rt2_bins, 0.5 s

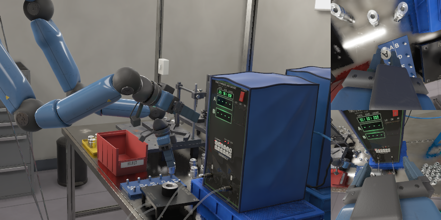R 722 -107 398, 60 64 -49, 73 -69 0, 94. L 610 296 79, 30 4 -95, 15 -99 0, 29. Base. Camera 925 -1307 707, -21 95 -24, 97 22 4

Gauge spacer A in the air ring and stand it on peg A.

0 128 128 128 128 128 128 0 128 128 118 128 128 128 255 128 128 128
